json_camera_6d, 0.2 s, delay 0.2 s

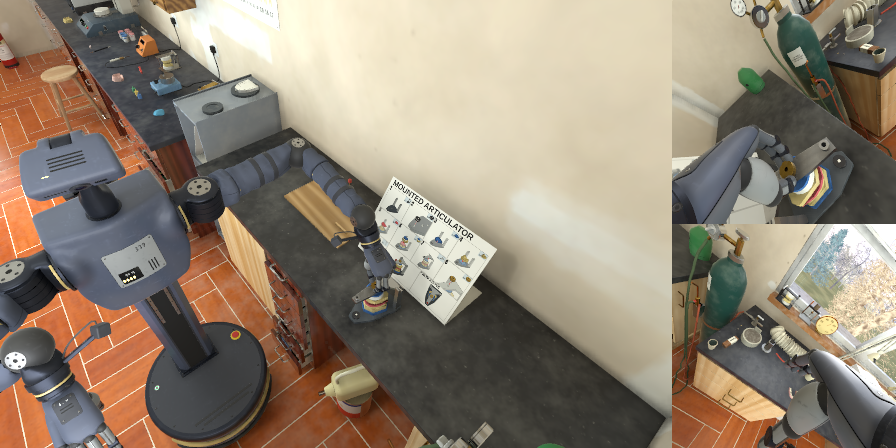R -434 395 739, 1 69 73, 64 56 -54, 96, tips 15 -12 123, 21 106 124, 4 106 125, -13 107 122, -28 104 102. L 119 184 1187, 1 68 73, -52 -62 59, 16, tips 15 -32 124, 24 -63 125, 6 -63 125, -10 -43 56, -22 -42 51. Base. Camera 1973, -1 -69 -73
{"right": {"position": [-0.434, 0.395, 0.739], "rotation": [0.771, -0.468, 0.432, 0.637, 0.555, -0.535], "gripper": 0.096, "thumb": [0.015, -0.012, 0.123], "index": [0.021, 0.106, 0.124], "middle": [0.004, 0.106, 0.125], "ring": [-0.013, 0.107, 0.122], "little": [-0.028, 0.104, 0.102]}, "left": {"position": [0.119, 0.184, 1.187], "rotation": [-0.856, 0.383, -0.347, -0.517, -0.622, 0.587], "gripper": 0.016, "thumb": [0.015, -0.032, 0.124], "index": [0.024, -0.063, 0.125], "middle": [0.006, -0.063, 0.125], "ring": [-0.010, -0.043, 0.056], "little": [-0.022, -0.042, 0.051]}, "base": [0.000, 0.000, 0.000]}

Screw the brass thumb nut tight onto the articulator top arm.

{"right": {"position": [-0.433, 0.395, 0.739], "rotation": [0.771, -0.467, 0.433, 0.637, 0.555, -0.535], "gripper": 0.096, "thumb": [0.015, -0.012, 0.123], "index": [0.021, 0.106, 0.124], "middle": [0.004, 0.106, 0.125], "ring": [-0.013, 0.107, 0.122], "little": [-0.028, 0.104, 0.102]}, "left": {"position": [0.121, 0.186, 1.191], "rotation": [-0.994, -0.071, 0.079, 0.105, -0.725, 0.681], "gripper": 0.001, "thumb": [0.017, -0.058, 0.114], "index": [0.022, -0.050, 0.121], "middle": [0.005, -0.051, 0.119], "ring": [-0.010, -0.042, 0.056], "little": [-0.021, -0.041, 0.052]}, "base": [0.000, 0.000, 0.000]}
